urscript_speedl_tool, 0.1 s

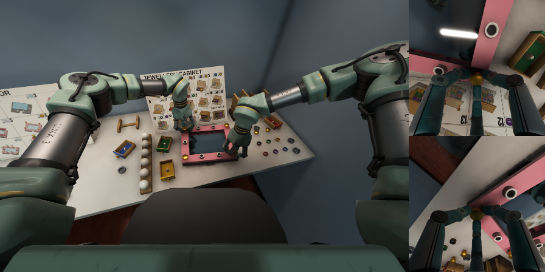R 138 518 338, 0 100 0, -50 0 87, 25, tips 0 -20 147, 18 11 146, -18 10 147. L -103 519 486, 0 100 0, -64 0 -77, 26, tips 0 20 146, 19 -11 146, -18 -10 147. Base. Head 0 50. Camera 1377, 0 77 64, 100 0 0

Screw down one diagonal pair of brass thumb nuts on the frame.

speedl(in_tool([-0.001, 0.005, 0.003, 0.00, 0.00, 0.00]), a=5) # right
rq_move(220) # right
set_thumb([0.000, -0.016, 0.001]) # right
set_index([-0.010, -0.006, 0.000]) # right
set_middle([-0.011, 0.010, 0.002]) # right
speedl(in_tool([0.001, 0.003, 0.001, 0.00, 0.00, 0.00]), a=5) # left
rq_move(222) # left
set_thumb([0.000, -0.012, 0.000]) # left
set_index([0.000, 0.000, 0.000]) # left
set_middle([0.000, 0.000, 0.000]) # left
set_base([0.000, 0.000, 0.00])
set_head([0.00, 0.00])
